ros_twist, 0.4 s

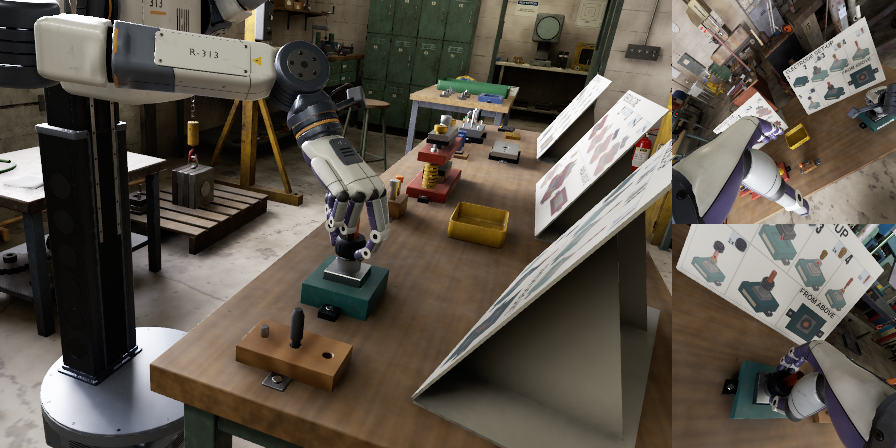R 657 -333 928, 0 1 -100, 93 -37 -1, 32, tips 16 25 124, 25 71 125, 6 72 125, -10 43 56, -22 42 51. L 517 -58 1269, 0 0 -100, -100 0 0, 96, tips 15 12 123, 21 -106 124, 4 -106 125, -13 -107 122, -28 -104 102. Camera 832 -931 1192, -29 89 -36, 93 35 10

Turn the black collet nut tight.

right_twist: {linear: {x: 0.001, y: 0.001, z: 0.000}, angular: {x: -0.01, y: -0.02, z: -1.73}}
right_gripper: {position: 0.018}
right_thumb: {thumb_x: 0.000, thumb_y: 0.000, thumb_z: 0.000}
right_index: {index_x: 0.000, index_y: 0.000, index_z: 0.000}
right_middle: {middle_x: 0.000, middle_y: 0.000, middle_z: 0.000}
right_ring: {ring_x: 0.000, ring_y: 0.000, ring_z: 0.000}
right_little: {little_x: 0.000, little_y: 0.000, little_z: 0.000}
left_twist: {linear: {x: 0.000, y: 0.000, z: 0.000}, angular: {x: 0.00, y: 0.00, z: 0.00}}
left_gripper: {position: 0.096}
left_thumb: {thumb_x: 0.000, thumb_y: 0.000, thumb_z: 0.000}
left_index: {index_x: 0.000, index_y: 0.000, index_z: 0.000}
left_middle: {middle_x: 0.000, middle_y: 0.000, middle_z: 0.000}
left_ring: {ring_x: 0.000, ring_y: 0.000, ring_z: 0.000}
left_little: {little_x: 0.000, little_y: 0.000, little_z: 0.000}
